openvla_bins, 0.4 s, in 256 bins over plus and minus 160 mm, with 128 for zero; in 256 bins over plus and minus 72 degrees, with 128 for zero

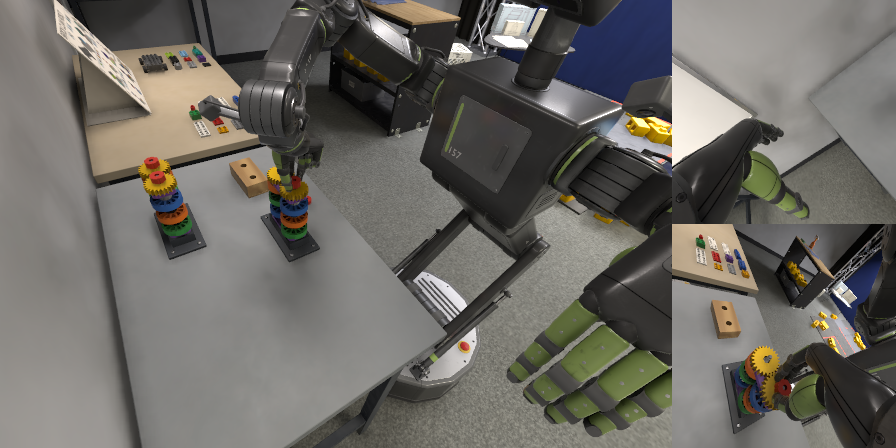R -86 -86 617, -7 70 71, 25 -68 69, 16, tips 15 31 124, 24 59 125, 6 65 126, -10 43 56, -22 41 51. L 203 104 278, -7 70 71, 84 -34 41, 96, tips 15 12 123, 21 -106 124, 4 -106 125, -13 -107 122, -28 -104 102. Base. Camera 565, 7 -70 -71

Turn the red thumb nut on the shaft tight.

128 128 128 129 124 124 35 127 118 130 129 132 129 128 136 131 128 128 128 128 128 128 128 128 128 128 128 128 255 128 128 128 128 128 128 128 128 128 128 128 128 128 128 128 128 128 128
